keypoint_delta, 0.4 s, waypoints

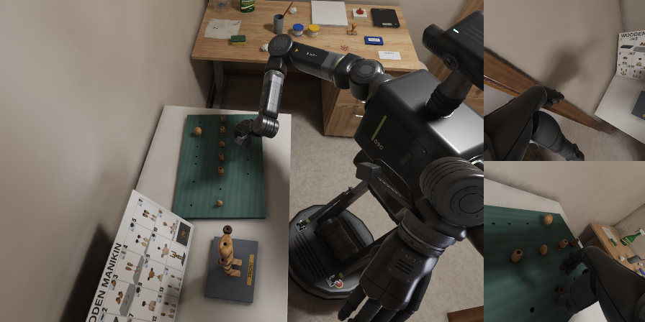R -6 966 738, -3 100 3, -59 -4 81, 43, tips 15 18 124, 24 75 125, 7 76 126, -10 40 66, -21 39 59. L 193 523 96, 0 100 0, 58 0 81, 96, tips 15 12 123, 21 -106 124, 4 -106 125, -13 -107 122, -28 -104 102. Base. Camera 1050, -1 83 55, 100 1 0

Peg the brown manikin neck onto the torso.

R518520523497500504503501497t500500500i500500500m500499500r500500500l500500500 L501500500 B500500500
